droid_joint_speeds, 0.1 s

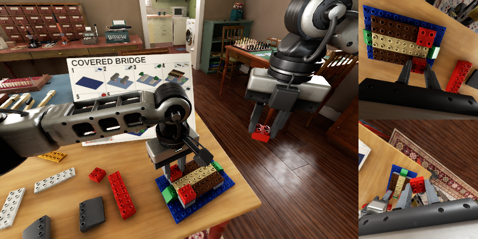R joints 105 72 -77 129 -69 107 -78, 305 -267 191, 0 1 -100, -65 -76 0, 30. L joints 83 2 -85 97 -96 95 -71, 345 -74 57, 0 0 -100, -25 97 0, 30. Torso joints 300. Base. Camera 123 -24 406, 76 -22 -62, -28 -96 0

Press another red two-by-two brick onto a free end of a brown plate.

[0.00, 0.00, 0.00, 0.00, 0.00, 0.00, 0.00, 1.00, 0.00, 0.04, 0.00, 0.03, 0.00, 0.00, -0.01, 0.81, 0.000, 0.000, 0.000, 0.00]
